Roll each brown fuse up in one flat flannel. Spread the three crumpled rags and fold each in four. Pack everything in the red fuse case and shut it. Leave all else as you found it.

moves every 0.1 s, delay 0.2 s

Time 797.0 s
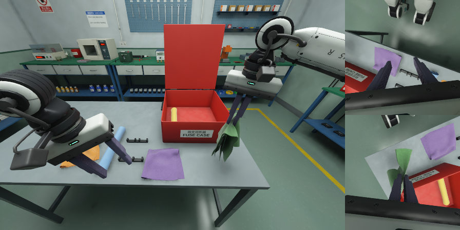C536 R552564330495600504419494558008e607517277 L455581295524597509411526463067e371513255 E500536

R498483506500516501500 L487496492500508502500
R498485508500517501500 L488496492500508503500
R497485509500518502500 L489497492500507503504
R497484509500518502500 L489497492500507502500
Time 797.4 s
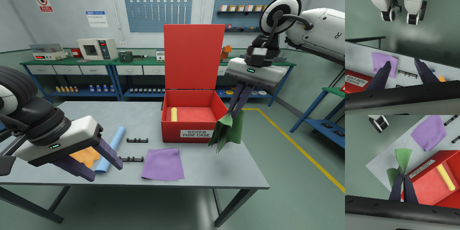C536 R551556332495600506437492577007e605514278 L449579291522597507406523475071e368516251 E500536

R497484510501518502500 L489497493500507501500
R497486511501518501500 L489497493500506502500
R498487512500518501500 L490497493500506502505
R498487511500517502500 L491497494500506501500
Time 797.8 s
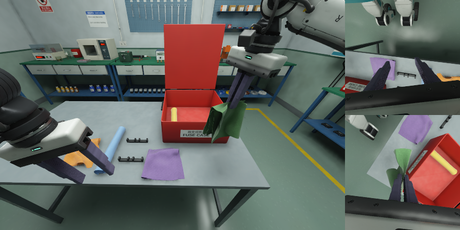C536 R549549337494599508461490591007e601510280 L444578288520598505403521485075e366518247 E500536

R497487511500516502500 L492498495500505501500
R497489510500515502500 L493498495500505502500
R498491509500514501500 L493498495500504502504
R499491507501511501500 L494498496500504501500
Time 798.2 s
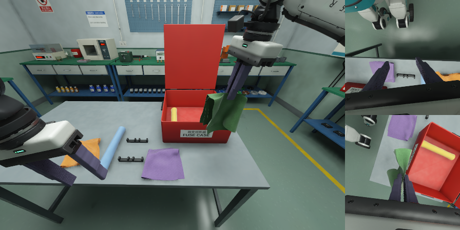C536 R548544342493599509485490598007e596507281 L440577285518598504402519493080e365520244 E500536

R499492506501509501500 L494499497
L497499498500502500500
hold
R500500500 L500500500
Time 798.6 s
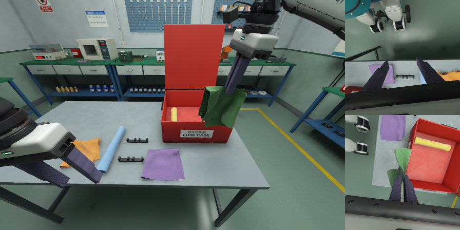C536 R548541344493599511498489599007e593505282 L438576284518598503402518498084e364521242 E500536

hold
hold
hold
R500500500500501500500
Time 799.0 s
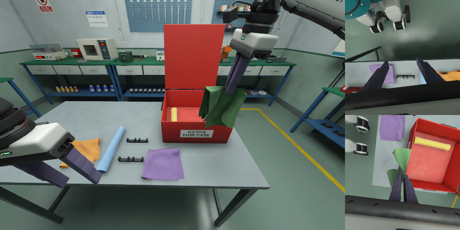C536 R548541344493599511498489599007e593505282 L438576284518598503402518498084e364521242 E500536

Re499497499
hold
hold
hold
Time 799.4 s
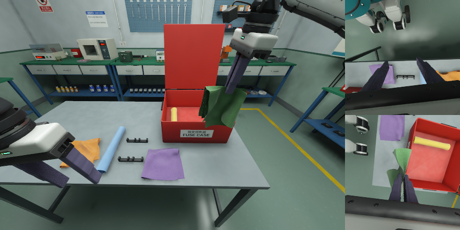C536 R548541344493599511499489599007e593504282 L438576284518598503402518498084e364521242 E500536

hold
hold
hold
hold
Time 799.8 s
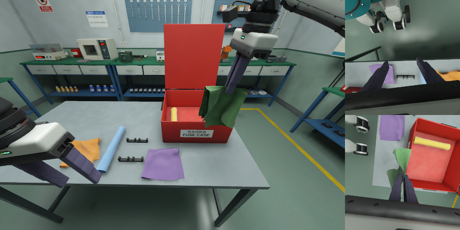C536 R548541344493599511499489599007e593504282 L438576284518598503402518498084e364521242 E500536

B501500500
B508500500
B521500500
B535500500
B546500500
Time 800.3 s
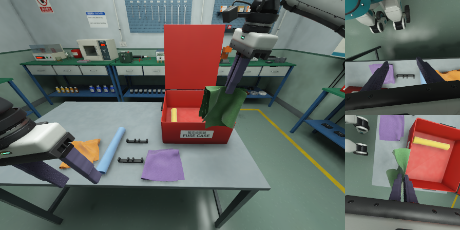C536 R548541344493599511499489599007e593504283 L438576284518598504402518498084e364522243 E500536

B554500500
B559500500
B559500500
B556500500
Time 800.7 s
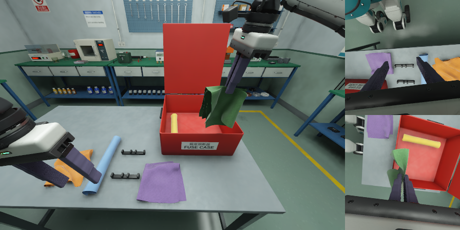C536 R548541344493599511499489599007e593504282 L438576284518598503402518498084e364521242 E500536

B548500500
B538500500
B525500500
B511500500
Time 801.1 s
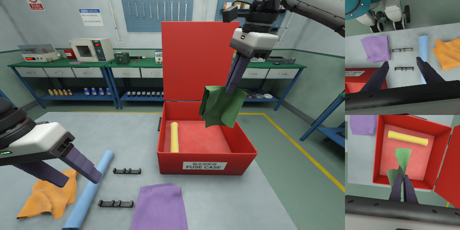C536 R548541344493599510499490599007e593504281 L438576284518598503402518498084e364521242 E500536

hold
hold
hold
hold
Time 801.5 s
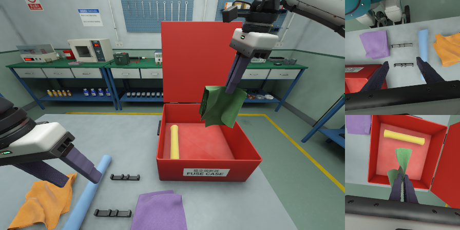C536 R548541344493599511499489599007e593504282 L438576284518598503402518498084e364521242 E500536

hold
hold
hold
hold
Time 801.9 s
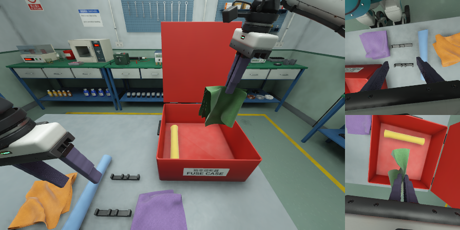C536 R548541344493599511499489599007e593504282 L438576284518598503402518498084e364521242 E500536

hold
hold
hold
hold
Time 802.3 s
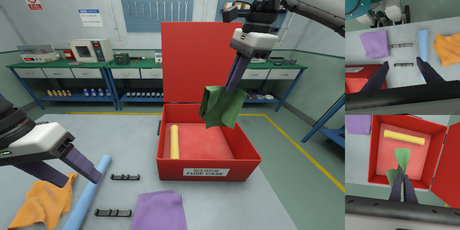C536 R548541344493599511499489599007e593504282 L438576284518598503402518498084e364521242 E500536

hold
hold
hold
hold
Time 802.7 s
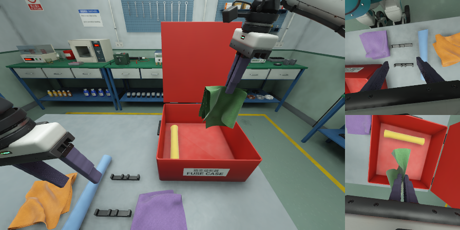C536 R548541344493599511499489599007e593504282 L438576284518598503402518498084e364521242 E500536

hold
hold
hold
hold
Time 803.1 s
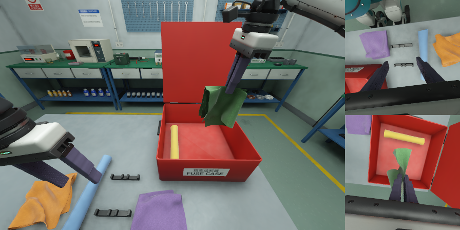C536 R548541344493599511499489599007e593504282 L438576284518598503402518498084e364521242 E500536

hold
hold
hold
hold
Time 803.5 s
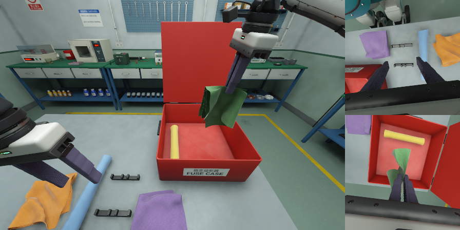C536 R548541344493599511499489599007e593504282 L438576284518598503402518498084e364521242 E500536

hold
hold
hold
hold
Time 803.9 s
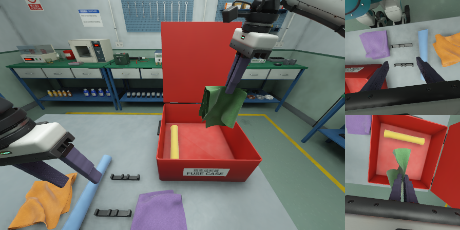C536 R548541344493599511499489599007e593504282 L438576284518598503402518498084e364521242 E500536

hold
hold
R500504507501501500500
R501509514503501500500
R501512519503501499500
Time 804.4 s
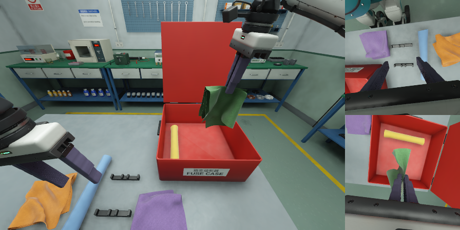C536 R548541345493599511499489599007e593505282 L438576284518598503402518498084e364521242 E500536

R502513521504501499500
R501514523505501499500
R502515524504502499500
R501516524504502499500
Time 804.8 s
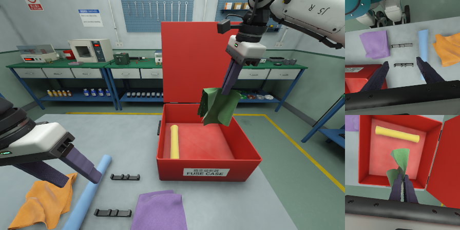C536 R548547354495598517500483599007e591507284 L438576284518598503402518498084e364521242 E500536

R501516524504501499500
R501517523504500499500
R500518522504500500500
R501520521503501499500
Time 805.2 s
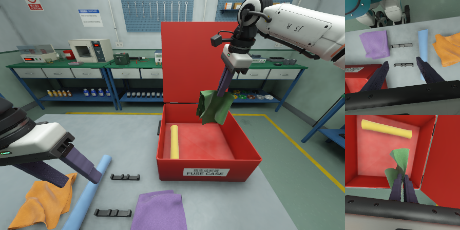C536 R549554365497597522501478598007e587511288 L438576284518598503402518498084e364521242 E500536

R501521521503501499500
R500523521503500499500
R500525522502500499500
R500527522502500499500
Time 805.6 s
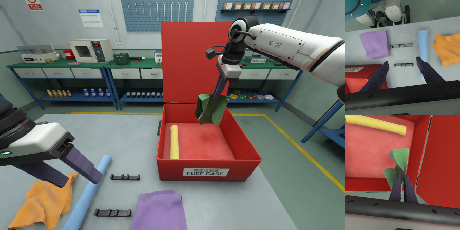C536 R549564374498597526502474597007e583516291 L438576284518598503402518498084e364521242 E500536

R500528520502500499500
R500527518502500499500
R500525515502500499500
R500523511
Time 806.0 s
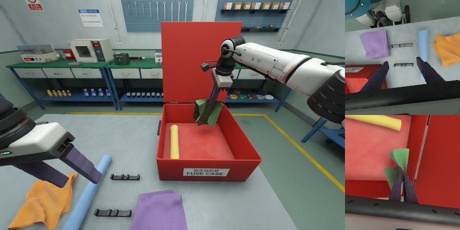C536 R549576383499596528501472596007e576522295 L438576284518598503402518498084e364521242 E500536

R500521507
R500519502
R500517499
R500514497
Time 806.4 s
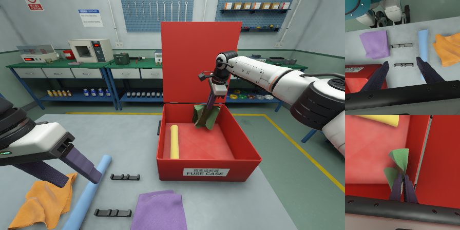C536 R549586386500596528501472596007e574527296 L438576284518598503402518498084e364521242 E500536

R500512496501500500500
hold
R500501499
hold
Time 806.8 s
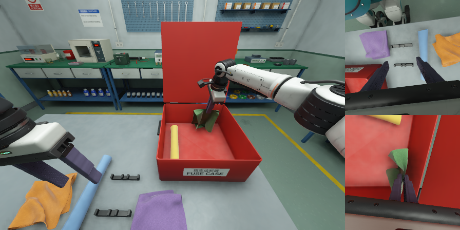C536 R549591385500596529501471596007e578529295 L438576284518598503402518498084e364521242 E500536

hold
hold
hold
hold
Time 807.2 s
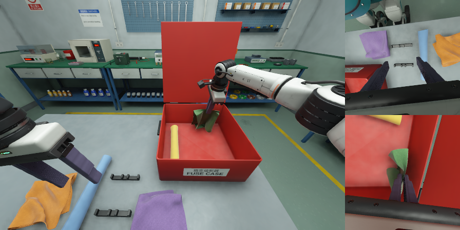C536 R549591385500596529501471596007e578529295 L438576284518598503402518498084e364521242 E500536

hold
hold
hold
hold
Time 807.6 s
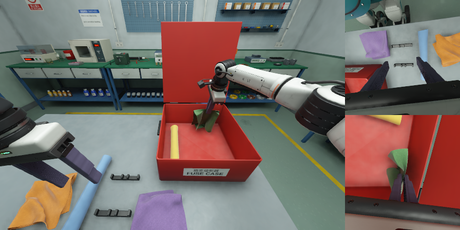C536 R549591385500596529501471596007e578529295 L438576284518598503402518498084e364521242 E500536

hold
hold
hold
hold
hold
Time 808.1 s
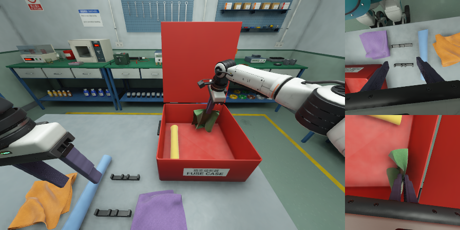C536 R549591385500596529501471596007e578529295 L438576284518598503402518498084e364521242 E500536

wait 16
R500490496499496498500
R500480492497492497500
R500476490497490497500
R500479489497488497500
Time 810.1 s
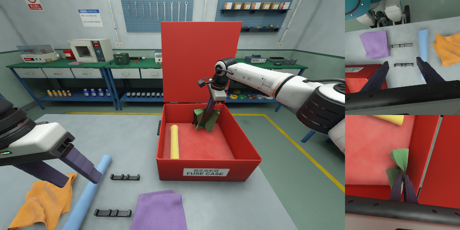C536 R549586383501596528494472596007e578527295 L438576284518598503402518498084e364521242 E500536

R500487490497487497500
R500495492497487497500
R501499493498487496500
R501499493498486496500
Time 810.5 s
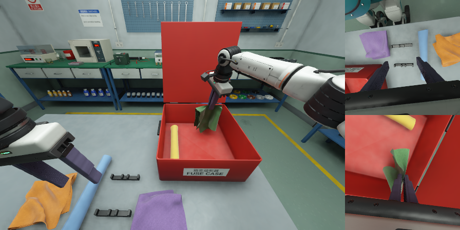C536 R549580379500597524475477594007e579523294 L438576284518598503402518498084e364521242 E500536

R502500492498485496500
R502500493498484496500
R502500493498483496500
R503500493498483496500
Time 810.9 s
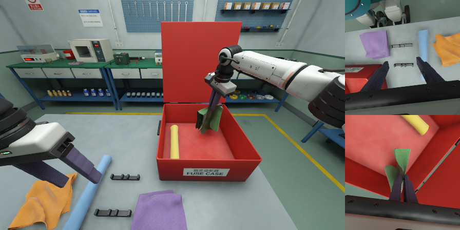C536 R550580376501598521452482586007e581523294 L438576284518598503402518498084e364521242 E500536

R504501493498483496500
R503501493498482495500
R503500494498482495500
R504500494498482496500
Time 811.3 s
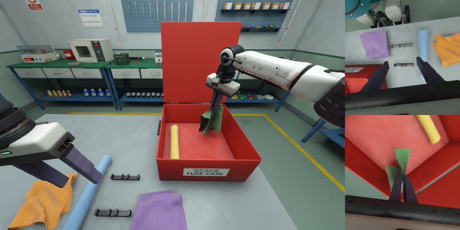C536 R551581373502598519430488571007e583523293 L438576284518598503402518498084e364521242 E500536

R505500494498483496500
R504500494498483496500
R503500495498483496500
R504500495498483496500
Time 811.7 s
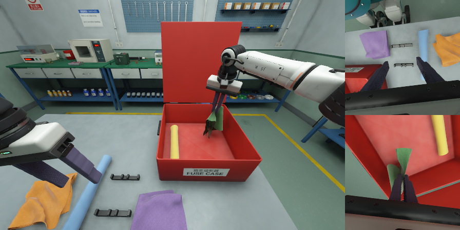C536 R553581370504598517413495549007e585523292 L438576284518598503402518498084e364521242 E500536

R504500495498484496500
R504500495498485496500
R504500496498486497500
R503500496499487497500
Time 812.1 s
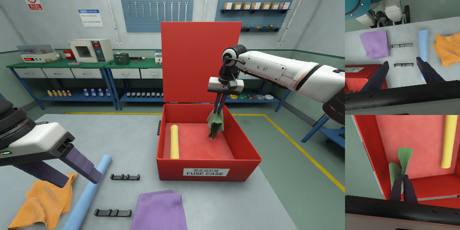C536 R555581368506599515404501527007e586522292 L438576284518598503402518498084e364521242 E500536

R502500496499488498500
R503500497499489498500
R503500497498491498500
R502500498499493498500
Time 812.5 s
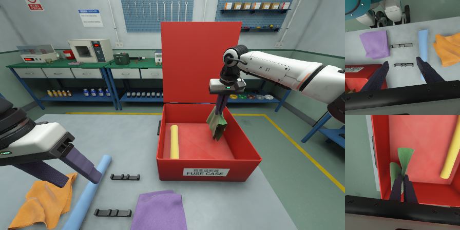C536 R556581366506599515400505508007e588522291 L438576284518598503402518498084e364521242 E500536

R500500499499496499500
hold
hold
hold
